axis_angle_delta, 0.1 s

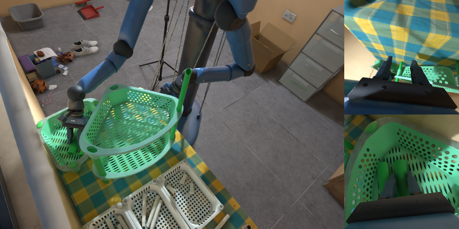R 708 -20 27, 50 40 -77, 63 -78 0, 31. L 310 106 83, 61 -28 -74, 28 95 -13, 50. Base. Camera 805 532 922, -49 -32 -81, -68 72 13

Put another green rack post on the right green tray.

right position: 0.0 0.0 0.5; gripper: 2.9
base: 0.0 0.0 0.0
